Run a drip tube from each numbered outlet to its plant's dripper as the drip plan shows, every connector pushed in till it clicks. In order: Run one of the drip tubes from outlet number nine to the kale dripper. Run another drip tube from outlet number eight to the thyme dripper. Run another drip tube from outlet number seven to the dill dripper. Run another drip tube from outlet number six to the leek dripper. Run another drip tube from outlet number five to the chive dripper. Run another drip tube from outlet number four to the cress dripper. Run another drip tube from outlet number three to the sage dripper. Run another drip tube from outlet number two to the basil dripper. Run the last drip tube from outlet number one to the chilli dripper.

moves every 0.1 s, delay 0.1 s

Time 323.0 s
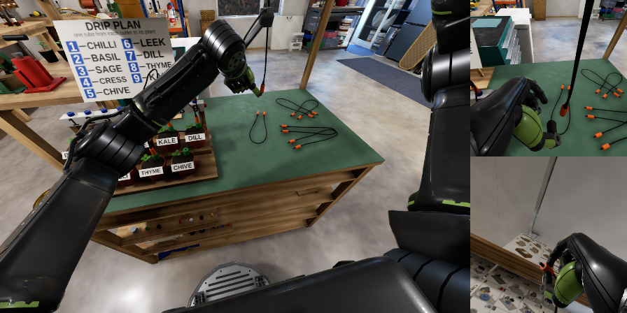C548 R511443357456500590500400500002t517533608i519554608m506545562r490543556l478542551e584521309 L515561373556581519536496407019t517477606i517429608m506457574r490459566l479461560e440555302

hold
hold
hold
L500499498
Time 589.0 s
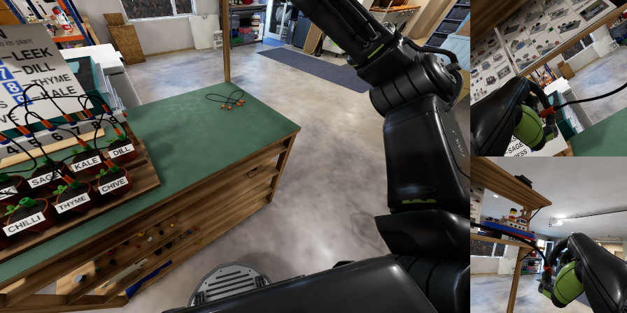C548 R508490398470538588527415546002t519533607i520556608m506544563r490543556l478542551e575530317 L409507364481583552544554429002t518466607i520444607m507455563r490457556l478458551e394503257

R476455490513501493500e475480499 L533524496486496494500
R476456489513501493500e474480498 L534525496486496493500
R475455488513501493500e473480496 L535525496486497493500
R475455489513501493500e472480494 L535525496486497494500t501492496i500507495
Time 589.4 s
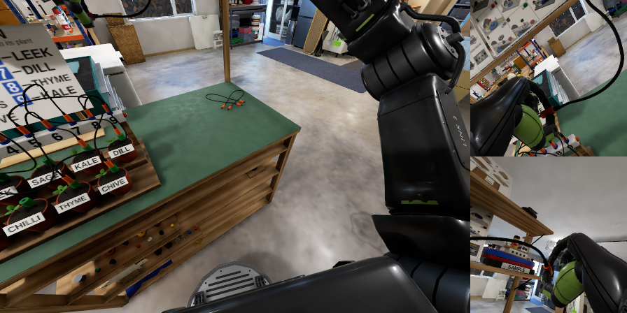C548 R499472395475525593518406530002t519533607i520556608m506544563r490543556l478542551e567523316 L422517362486593534551536422002t518466607i520444607m507455563r490457556l478458551e401501263

R475455489513501492500 L535525496486497494500
R476456489513501492500 L535525496486496494500
R476456489513501493500 L535525496486496494500
R478459490512501493500 L533523497487497494500e525504520
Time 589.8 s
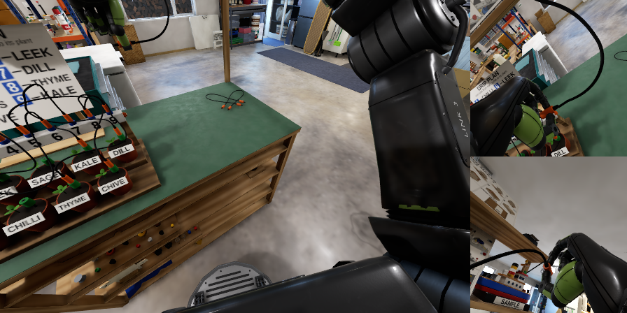C548 R488452392478510597507401512002t519533607i520556608m506544563r490543556l478542551e554514313 L437529360494599513558514420002t519466607i519443607m507455563r490457556l478458551e411501271

R486474492508501496500 L520514498492498496500
L506504498
hold
hold
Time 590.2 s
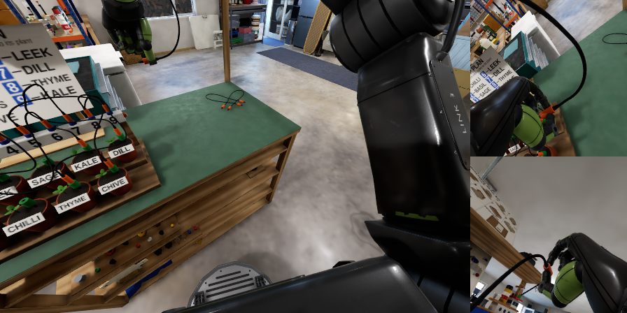C548 R481441389480500598500400500002t519533607i520556608m506544563r490543556l478542551e545509310 L446536359500600500561500421002t519466607i519443607m507455563r490457556l478458551e418502277

hold
R501499499
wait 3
Lt500496498i501504498
Lt501500500i500501500
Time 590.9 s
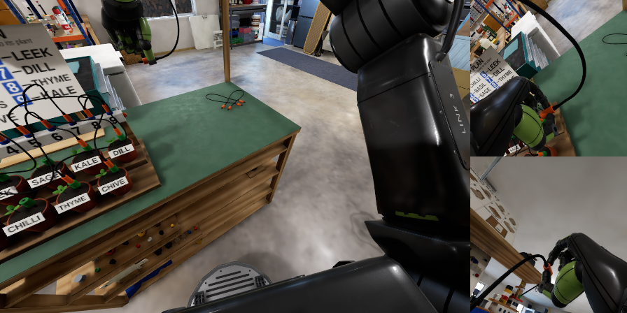C548 R481441389480500598500400500002t519533607i520556608m506544563r490543556l478542551e545509310 L446536359500600500561500421002t519466607i519443607m507455563r490457556l478458551e417502276

Lt500502500i500498500
L500499500t500504500i500496500
Lt499510499i499488499m500501503r500501502l500501501
L501499499t498510499i498487500m500501506r500501504l501502505
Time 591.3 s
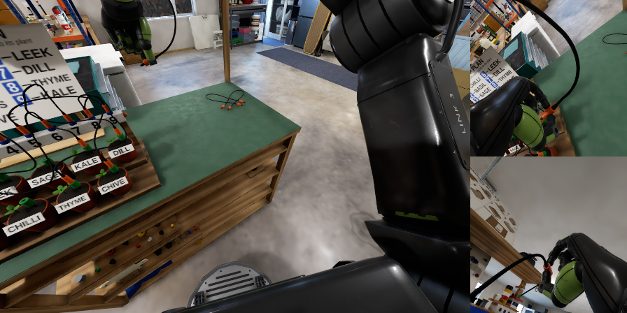C548 R481441389480500598500400500002t519533607i520556608m506544563r490543556l478542551e545509310 L446536359500600500561500421007t519470607i519440607m507455563r490457556l478458551e417502277

Lt498506500i498491501m500500506l500501503
Li499497501m500500506r500501506l501502503
Lm500500506l501502503
Lr500501505
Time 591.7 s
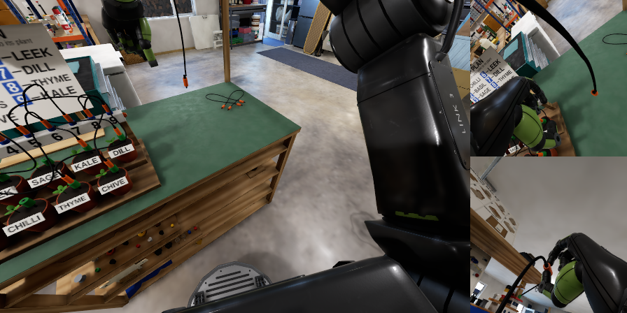C548 R481441389480500598500400500002t519533607i520556608m506544563r490543556l478542551e545509310 L446536359500600500561500421020t517478607i517429608m507456570r490459561l478460555e417502277

Lr500500502
Lr500500502l500500501
L493498493501501499500r500500501
L480497482503501496500l500499501
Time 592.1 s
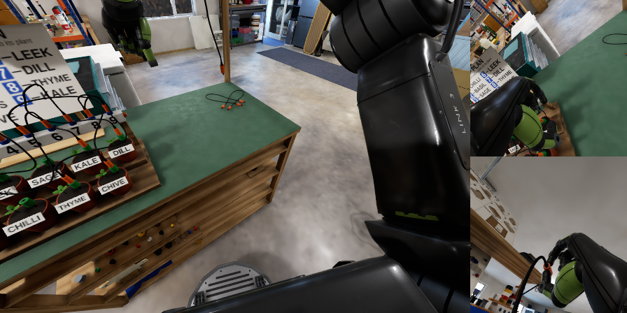C548 R481441389480500598500400500002t519533607i520556608m506544563r490543556l478542551e545509310 L446536359500600500561500421020t517478607i517429608m507456574r490460565l479462558e417502277

L479501481506500491500l500499501
L492511490509500487500
L505518499510500486500
L510521503511500485500e477515493
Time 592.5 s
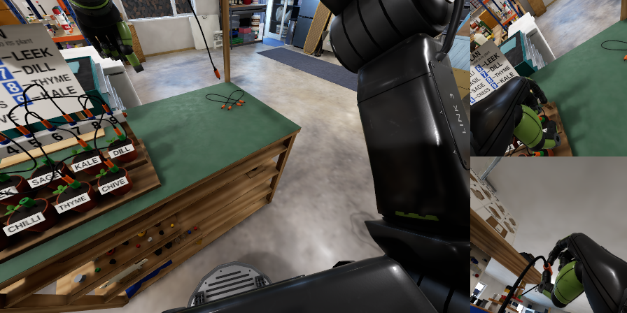C548 R481441389480500598500400500002t519533607i520556608m506544563r490543556l478542551e545509310 L441539354515598511560500420020t517478607i517429608m507456574r490460566l478461559e401507269

L511521503511501485500
L510521502511501485500
L510519502511500485500
L510520501511500484500
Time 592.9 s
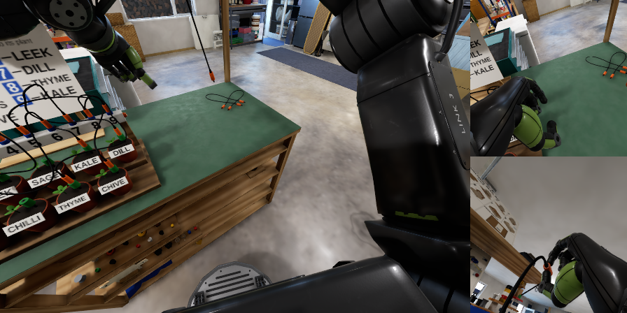C548 R481441389480500598500400500002t519533607i520556608m506544563r490543556l478542551e545509310 L446548356536589527560500420020t517478607i517429608m507456574r490460566l478461559e391515266

L510521502512500484500
L510522503512500485500
L508517501508500488500
L505507500504500494500e496507499
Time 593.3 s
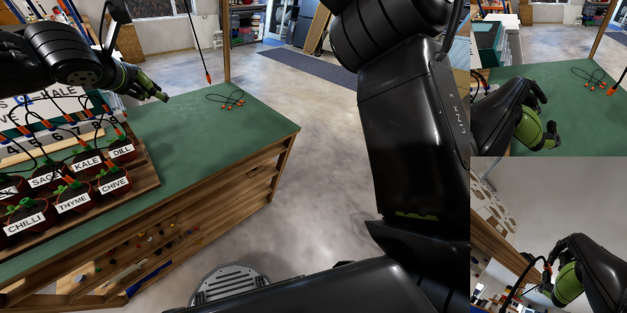C548 R481441389480500598500400500002t519533607i520556608m506544563r490543556l478542551e545509310 L450556358553575540560500420020t517478607i517429608m507456574r490460566l478461559e385523265

Rt500508495
hold
hold
hold
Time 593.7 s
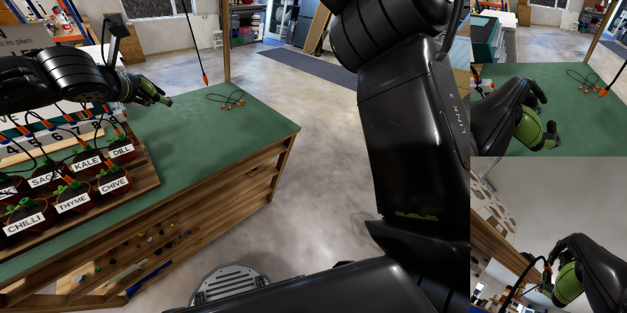C548 R481441389480500598500400500002t519533607i520556608m506545563r490543556l478542551e545509310 L451558358557571542559500420020t517478607i517429608m507456574r490460566l478461559e384524264

hold
hold
hold
hold
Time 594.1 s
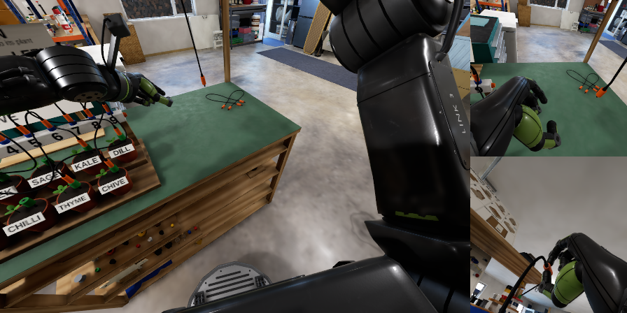C548 R481441389480500598500400500002t519533607i520556608m506544563r490543556l478542551e545509310 L451558359557571542559500420020t517478607i517429608m507456574r490460566l478461559e384524264

hold
hold
hold
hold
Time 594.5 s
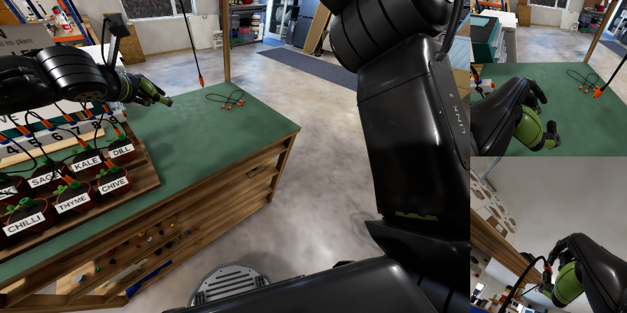C548 R481441389480500598500400500002t519533607i520556608m506544563r490543556l478542551e545509310 L451558359557571542559500420020t517478607i517429608m507456574r490460566l478461559e384524264

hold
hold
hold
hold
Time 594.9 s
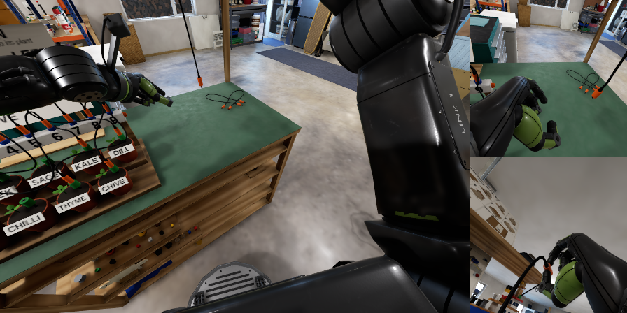C548 R481441389480500598500400500002t519533607i520556608m506544563r490543556l478542551e545509310 L451558359557571542559500420020t517478607i517429608m507456574r490460566l478461559e384524264

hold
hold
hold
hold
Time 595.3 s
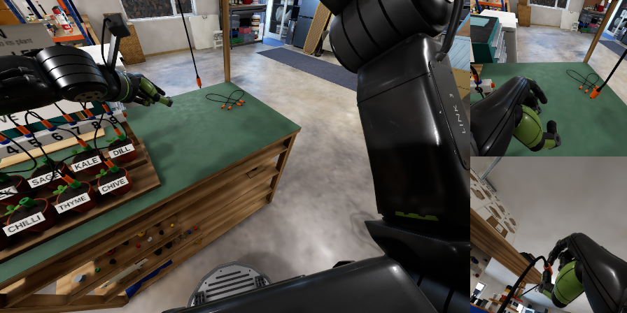C548 R481441389480500598500400500002t519533607i520556608m506544563r490543556l478542551e545509310 L451558359557571542559500420020t517478607i517429608m507456574r490460566l478461559e384524264

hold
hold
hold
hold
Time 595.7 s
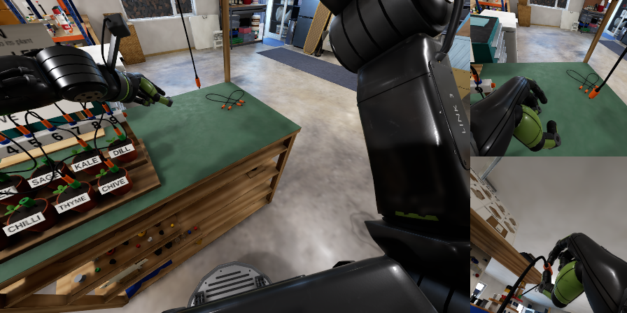C548 R481441389480500598500400500002t519533607i520556608m506544563r490543556l478542551e545509310 L451558359557571542559500420020t517478607i517429608m507456574r490460566l478461559e384524264

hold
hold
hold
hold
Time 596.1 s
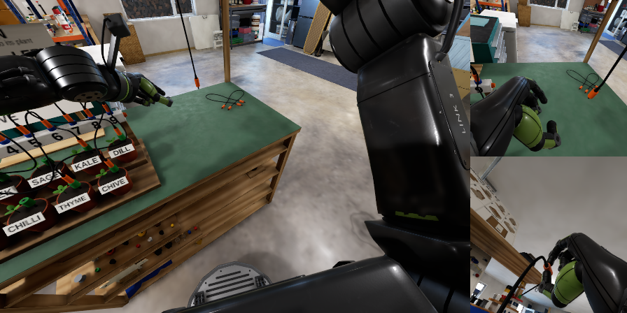C548 R481441389480500598500400500002t519533607i520556608m506544563r490543556l478542551e545509310 L451558359557571542559500420020t517478607i517429608m507456574r490460566l478461559e384524264

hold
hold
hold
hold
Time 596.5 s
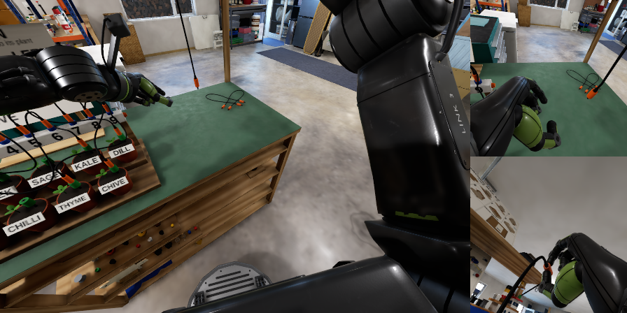C548 R481441389480500598500400500002t519533607i520556608m506544563r490543556l478542551e545509310 L451558359557571542559500420020t517478607i517429608m507456574r490460566l478461559e384524264

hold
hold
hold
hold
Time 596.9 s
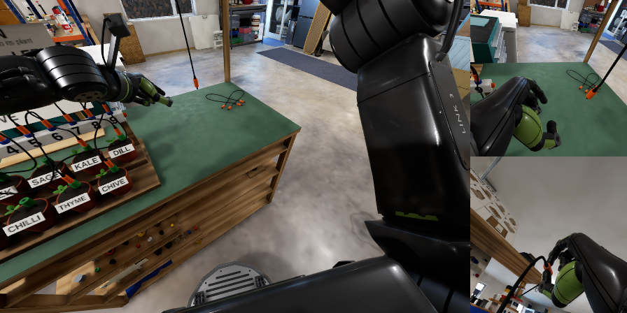C548 R481441389480500598500400500002t519533607i520556608m506544563r490543556l478542551e545509310 L451558359557571542559500420020t517478607i517429608m507456574r490460566l478461559e384524264

L513498513505501501500
L525497527510501502500
L531497532511500502500
L529496530511500501500
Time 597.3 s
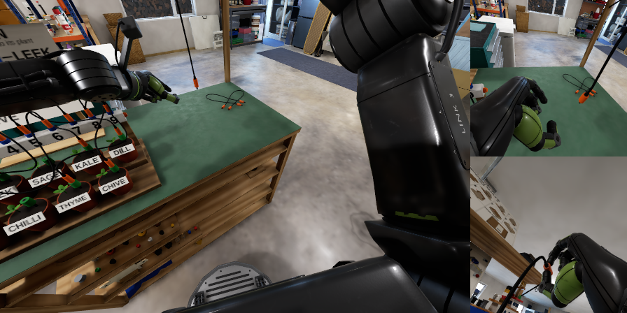C548 R481441389480500598500400500002t519533607i520556608m506544563r490543556l478542551e545509310 L456558365556568546559507419020t517478607i517429608m507456574r490460566l478461559e388525270

L518497518508500500500e514503516
Le505500505
L500497498501500500500
hold
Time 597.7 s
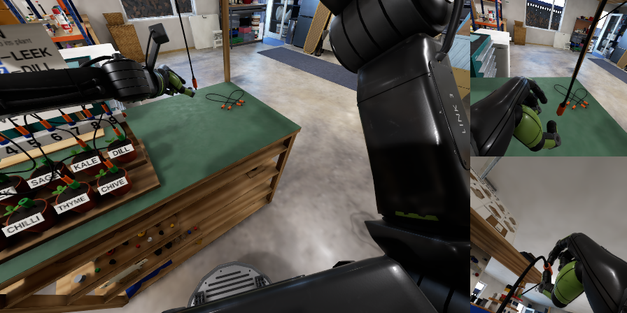C548 R481441389480500598500400500002t519533607i520556608m506544563r490543556l478542551e545509310 L464557373556563553558516420020t517478607i517429608m507456574r490460566l478461559e394526277

hold
hold
hold
hold
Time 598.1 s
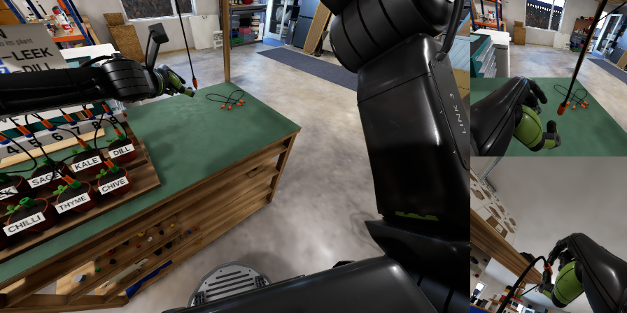C548 R481441389480500598500400500002t519533607i520556608m506544563r490543556l478542551e545509310 L464557373556563553558516420020t517478607i517429608m507456574r490460566l478461559e394526277

hold
L508499504499500501500
L514498510499499502500
L514498510
